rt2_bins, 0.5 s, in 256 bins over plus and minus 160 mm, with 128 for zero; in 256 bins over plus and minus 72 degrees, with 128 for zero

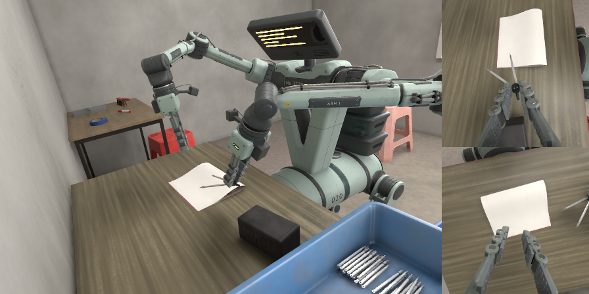R 583 -17 156, -12 6 -99, 40 92 1, 30. L 539 200 111, 13 -49 -86, -97 -26 0, 16. Camera 826 748 454, -40 -83 -38, -87 48 -13

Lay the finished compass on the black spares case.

0 101 47 141 128 128 128 189 127 223 131 128 128 95 255
